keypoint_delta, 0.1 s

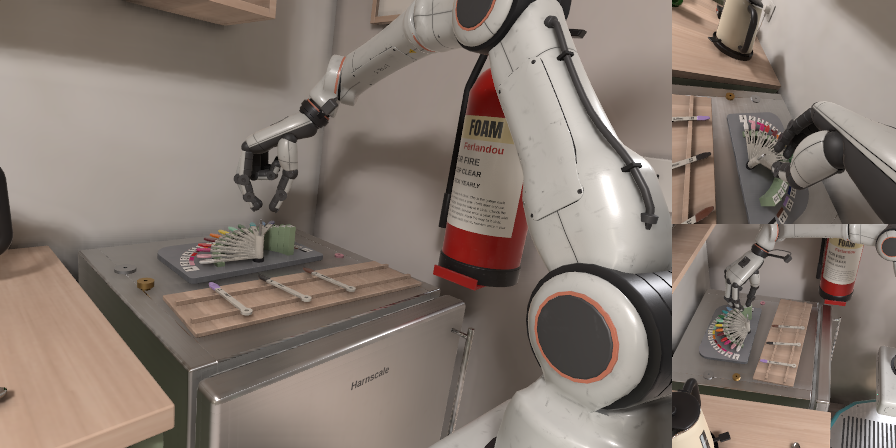R -127 187 895, 0 100 0, -100 0 6, 15, tips 21 48 177, 33 85 178, 9 85 178, -14 57 94, -31 56 84. Base. Camera 321, 3 24 97, 99 -11 0

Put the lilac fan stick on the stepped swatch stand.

R497500441505500507497500493t499500500i500500500m500500500r500500500l500500500 B500500500
